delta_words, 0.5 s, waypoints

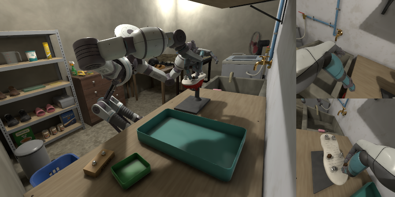R 256 242 906, 0 100 1, 99 0 17, 5, tips 21 40 152, 24 76 154, 9 56 79. L 514 246 1363, 1 68 -73, -100 3 2, 119, tips 21 13 152, 30 -130 154, 6 -130 154. Camera 467, -3 37 93, 100 8 0

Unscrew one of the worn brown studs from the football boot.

R left 1 cw 49 close 1t501500500i500499500m500500500 L right 0
